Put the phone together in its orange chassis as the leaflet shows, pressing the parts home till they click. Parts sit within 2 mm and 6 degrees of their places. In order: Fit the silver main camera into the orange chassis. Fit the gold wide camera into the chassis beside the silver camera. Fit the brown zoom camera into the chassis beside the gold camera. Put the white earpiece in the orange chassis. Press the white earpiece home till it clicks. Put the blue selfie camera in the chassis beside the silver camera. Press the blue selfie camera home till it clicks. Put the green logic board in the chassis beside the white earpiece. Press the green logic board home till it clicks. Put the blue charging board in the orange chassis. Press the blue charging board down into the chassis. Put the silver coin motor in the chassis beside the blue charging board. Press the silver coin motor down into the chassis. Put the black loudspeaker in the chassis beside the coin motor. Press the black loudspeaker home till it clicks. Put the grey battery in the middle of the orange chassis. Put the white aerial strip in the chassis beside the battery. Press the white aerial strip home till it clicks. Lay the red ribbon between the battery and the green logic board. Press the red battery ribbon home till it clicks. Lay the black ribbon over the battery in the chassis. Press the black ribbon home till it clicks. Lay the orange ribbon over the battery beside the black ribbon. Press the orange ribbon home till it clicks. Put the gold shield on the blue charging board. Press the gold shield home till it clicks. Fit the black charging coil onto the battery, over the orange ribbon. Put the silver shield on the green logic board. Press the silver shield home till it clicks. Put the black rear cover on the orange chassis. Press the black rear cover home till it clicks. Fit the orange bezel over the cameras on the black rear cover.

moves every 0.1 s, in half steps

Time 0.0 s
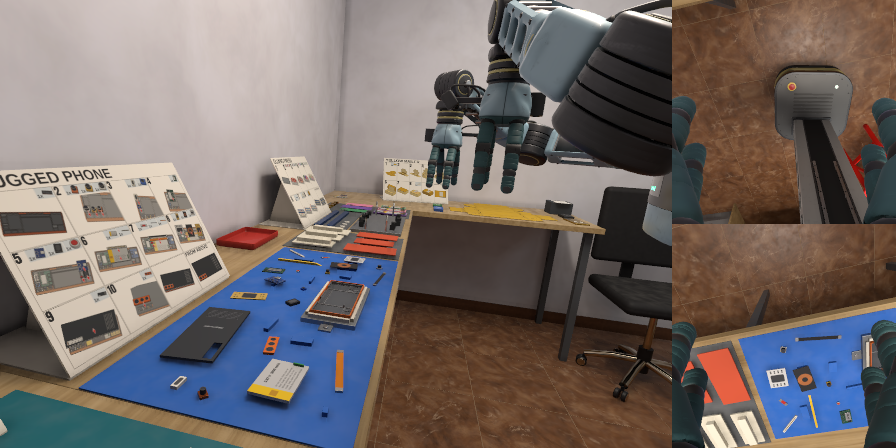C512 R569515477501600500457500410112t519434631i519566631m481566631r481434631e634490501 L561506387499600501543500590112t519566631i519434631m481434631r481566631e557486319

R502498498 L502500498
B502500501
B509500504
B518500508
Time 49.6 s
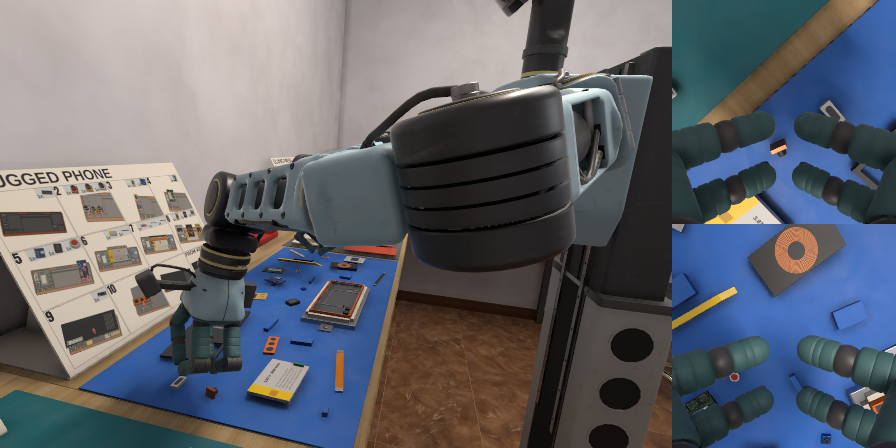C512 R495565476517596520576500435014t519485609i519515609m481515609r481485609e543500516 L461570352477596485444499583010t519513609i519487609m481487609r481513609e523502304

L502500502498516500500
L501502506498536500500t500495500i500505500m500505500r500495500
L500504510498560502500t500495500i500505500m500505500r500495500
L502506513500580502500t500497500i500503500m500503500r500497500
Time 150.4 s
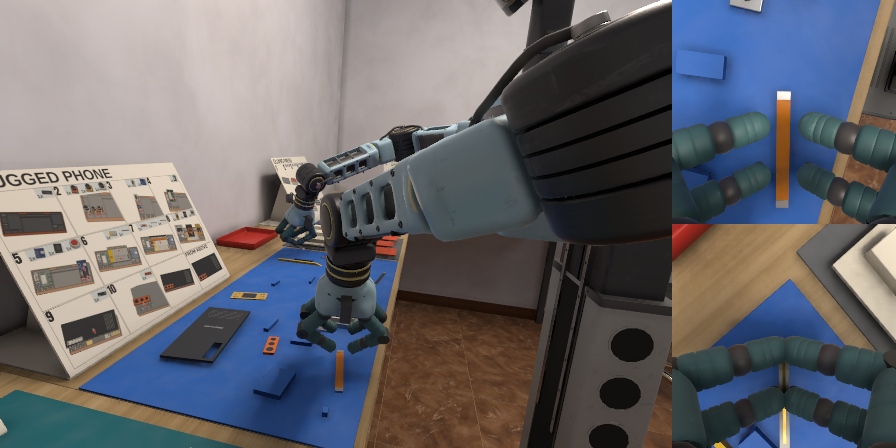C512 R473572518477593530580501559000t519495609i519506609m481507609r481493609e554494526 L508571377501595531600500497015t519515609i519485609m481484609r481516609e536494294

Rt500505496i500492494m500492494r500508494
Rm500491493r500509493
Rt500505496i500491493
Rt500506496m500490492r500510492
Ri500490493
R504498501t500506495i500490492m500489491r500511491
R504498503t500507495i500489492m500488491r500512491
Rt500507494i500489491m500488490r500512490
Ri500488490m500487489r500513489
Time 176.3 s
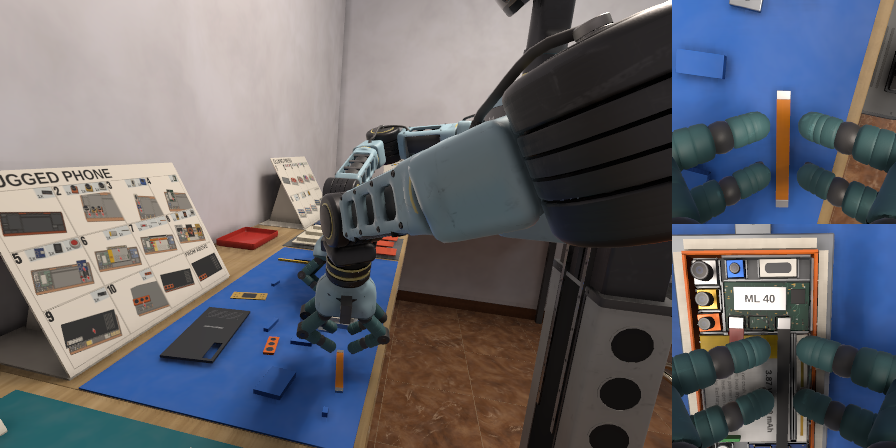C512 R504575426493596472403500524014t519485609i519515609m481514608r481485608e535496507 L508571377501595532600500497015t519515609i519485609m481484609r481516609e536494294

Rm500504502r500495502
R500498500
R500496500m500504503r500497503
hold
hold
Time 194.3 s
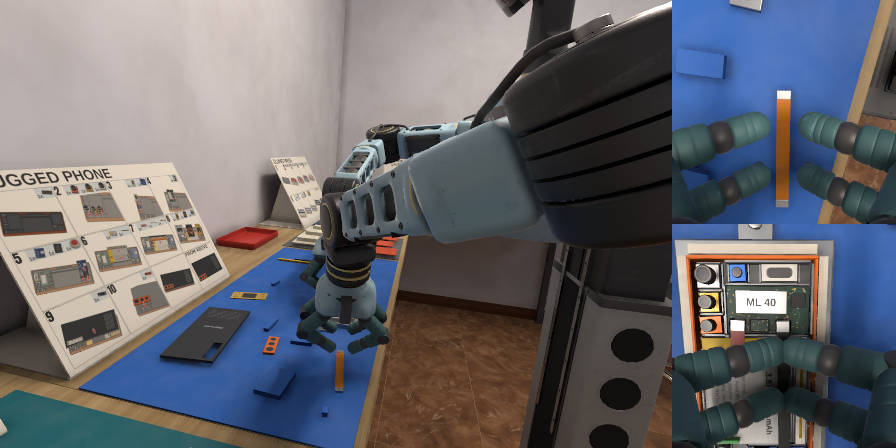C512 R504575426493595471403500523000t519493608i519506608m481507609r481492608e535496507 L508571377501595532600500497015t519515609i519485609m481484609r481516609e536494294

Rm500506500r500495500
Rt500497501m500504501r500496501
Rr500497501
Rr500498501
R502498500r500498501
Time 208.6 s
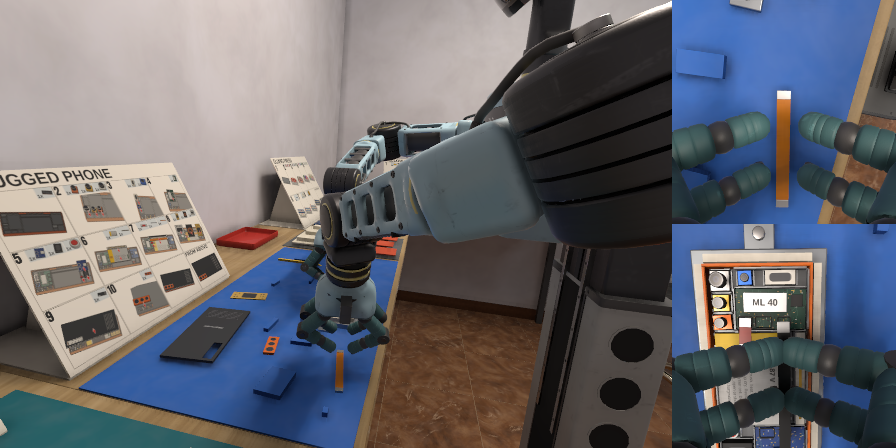C512 R504569426494596471403501524000t519494607i519506607m481507609r481493609e536494508 L508571377501595532600500497015t519515609i519485609m481484609r481516609e536494294

R502496500t500504497i500493495m500491493r500509493
hold
Ri500493494m500490492r500510492
Rt500505497i500492494
R502500502t500505496i500492493m500489491r500511491
R502508502500498500500t500506496i500491493m500489490e498500498
R502518502m500488490r500512490e498504498
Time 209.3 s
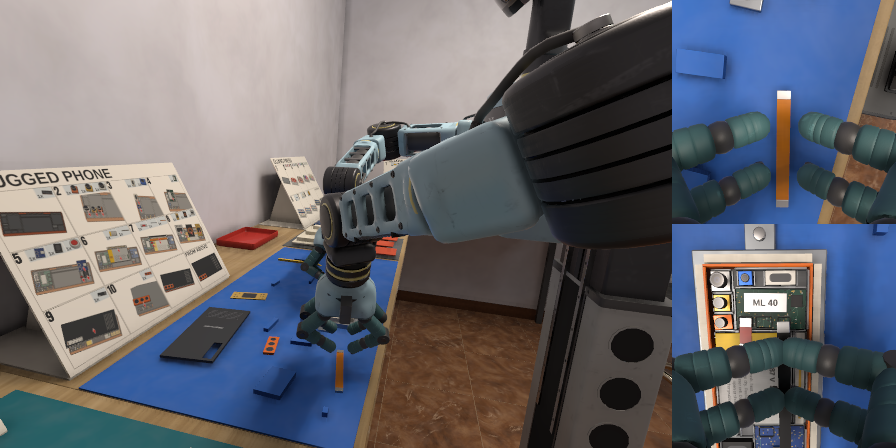C512 R504569426494596471403501523000t519494607i519505607m481507609r481493609e536493508 L508571377501595532600500497015t519515609i519485609m481484609r481516609e536494294

R502524502t500506495i500490492m500488489e498508498
R502524502t500506495m500487489r500513489e499510496 Le493494503
R502520500t500507495i500489491m500487488r500513488
R502516500t500507495m500486488r500514488
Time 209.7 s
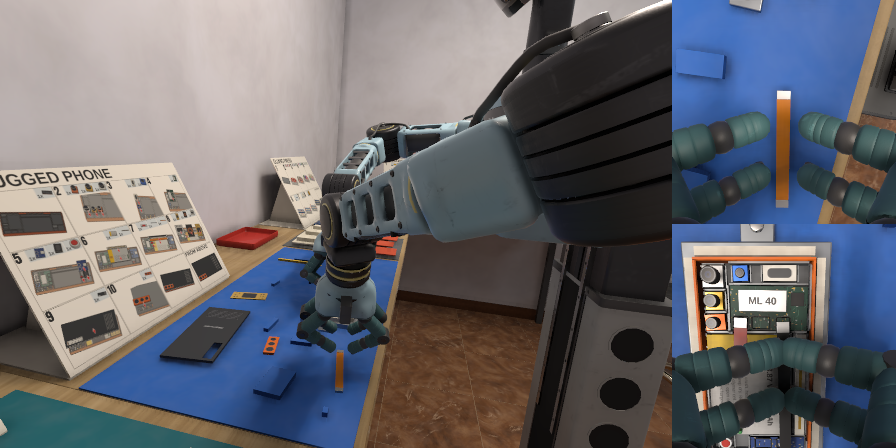C512 R504573426494596471403501523000t519495607i519505607m481507609r481493609e535495507 L508571377501595532600500497015t519515609i519485609m481484609r481516609e536494294

Rt500507494i500489490m500486487r500514487
Ri500488490m500485486r500515487
Rt500508494i500488489r500515486
Rt500508494i500487489m500484485
Rt500508493i500487488m500484484r500516485
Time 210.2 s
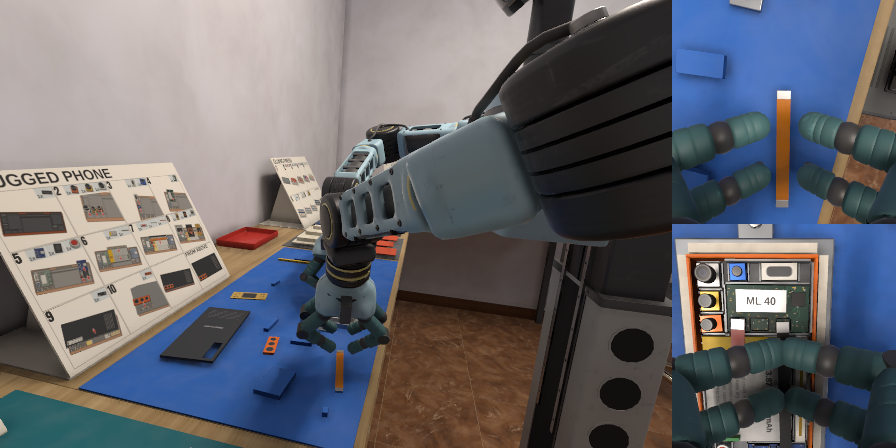C512 R504574426494596471403501523000t519495607i519505607m481507609r481493609e535495507 L508571377501595532600500497015t519515609i519485609m481484609r481516609e535493294

Rt500509493m500483484
R504500501i500486487m500483483r500517484
R504502501t500509492r500517483
hold
R502502500t500506495i500490491m500487487r500513488
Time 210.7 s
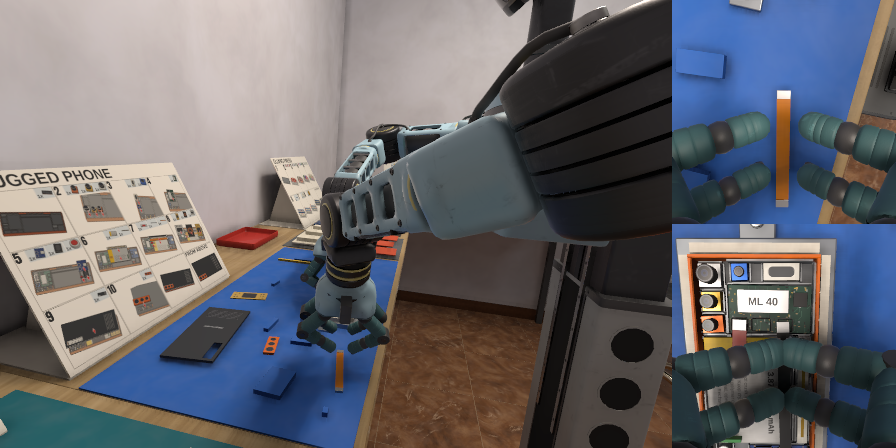C512 R504575426494596471403501523000t519495606i519505607m481507609r481493609e535495506 L508571377501595532600500497015t519515609i519485609m481484609r481516609e535493294

Rt500499500i500499498m500496495r500504496
Rt500494502i500506502m500504500r500496500
Rt500494502i500507502m500505500r500495500
Rm500506501r500494501
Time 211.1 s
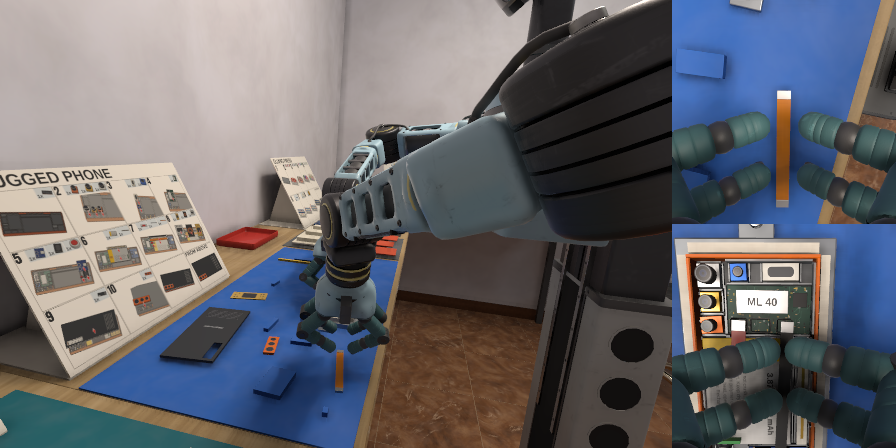C512 R504575426494596472403501523004t519490608i519510608m481510609r481490608e535496506 L508571377501595532600500497015t519515609i519485609m481484609r481516609e535493294

Rm500503501
hold
Rr500497501
R502496502r500498501
R502492500
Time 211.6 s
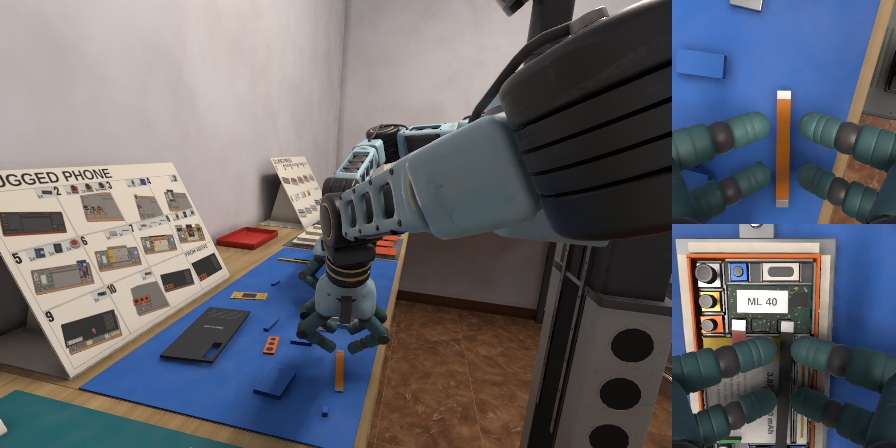C512 R504575426494596472403501523007t519488609i519512609m481512609r481487609e535495506 L508571377501595532600500497015t519515609i519485609m481484609r481516609e535493294

hold
R502494500r500501500
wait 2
Rr500501500
hold
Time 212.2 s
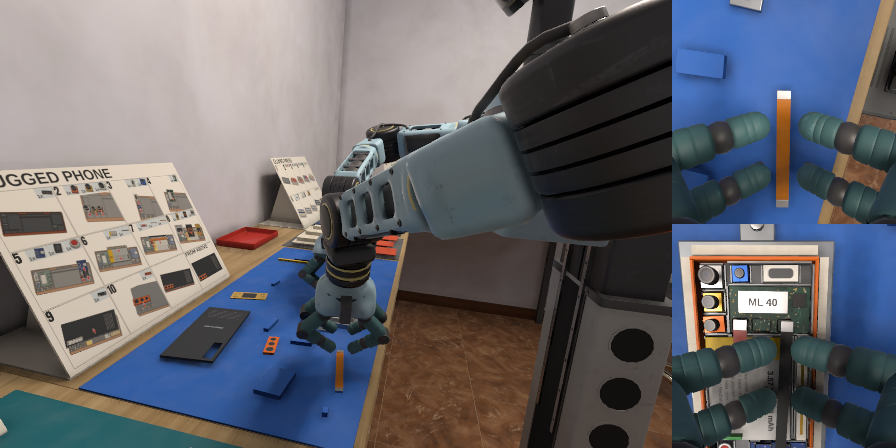C512 R504574426494596471403501523007t519488609i519512609m481512609r481487609e535495507 L508571377501595532600500497015t519515609i519485609m481484609r481516609e535493294

R503500505
R509498518
R514496535
R518498546
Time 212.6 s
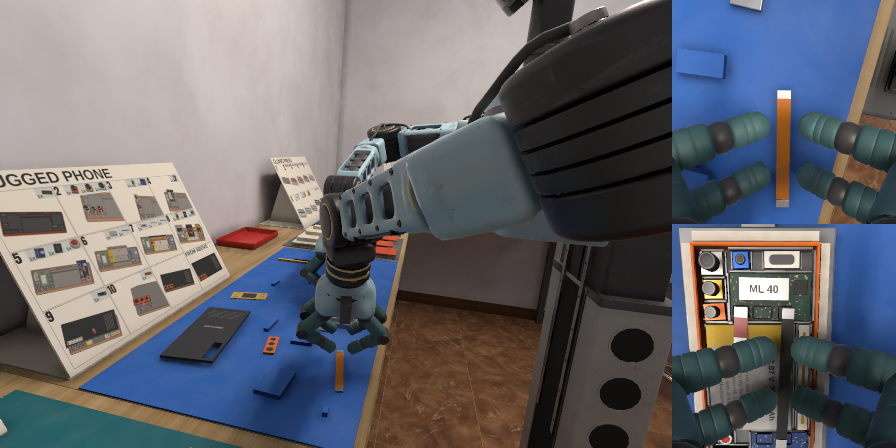C512 R505574429494596471403501523007t519488609i519512609m481512609r481488609e536495508 L508571377501595532600500497015t519515609i519485609m481484609r481516609e535493294

R517500548
R511504537
R506506522m500499500
R502506509t500502499i500497498m500497498r500503498
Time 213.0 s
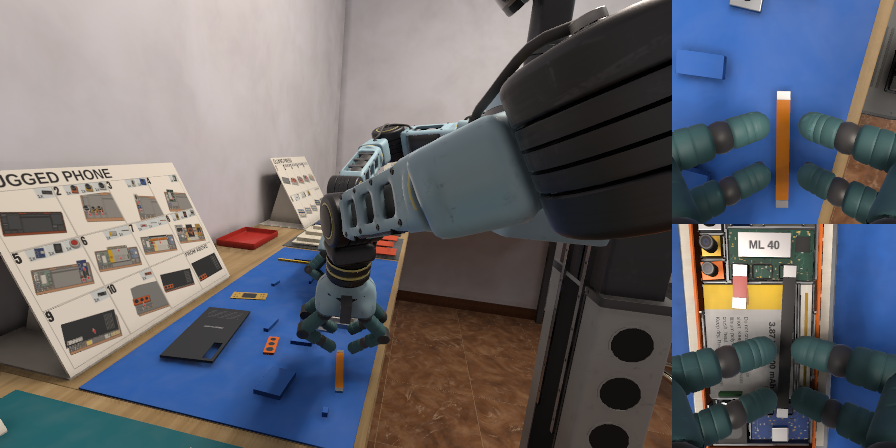C512 R507574434494596471403501523007t519488609i519512609m481512609r481488609e540494513 L508571377501595531600500497015t519515609i519485609m481484609r481516609e535493294

Rt500500501i500499500m500499500r500501500
R500502502t500502499i500496498m500496498r500504498
Rt500503498i500496497m500496497r500505497
Rt500502498i500497498m500497498r500503498
